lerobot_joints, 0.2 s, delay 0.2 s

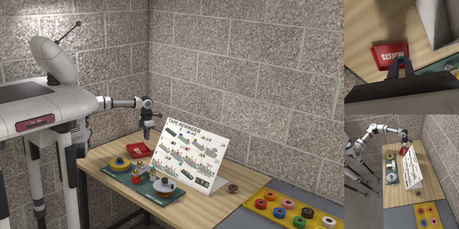R joints -57 100 95 85 80 85 -11, 803 142 118, 1 0 -100, -28 -96 0, 14. Torso joints 642. Base. Camera -472 -1221 996, 69 63 -36, 68 -73 3
{"j1.pos": -56.6, "j2.pos": 99.9, "j3.pos": 95.0, "j4.pos": 84.7, "j5.pos": 79.9, "j6.pos": 85.4, "j7.pos": -11.1, "grip.pos": 13, "t1.pos": 641.7, "forward.pos": 0.0, "left.pos": 0.0, "turn_left.pos": 0.0}

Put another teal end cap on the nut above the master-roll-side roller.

{"j1.pos": -63.8, "j2.pos": 103.3, "j3.pos": 91.6, "j4.pos": 105.3, "j5.pos": 77.6, "j6.pos": 84.4, "j7.pos": -23.6, "grip.pos": 0, "t1.pos": 641.7, "forward.pos": 0.0, "left.pos": 0.0, "turn_left.pos": 0.0}
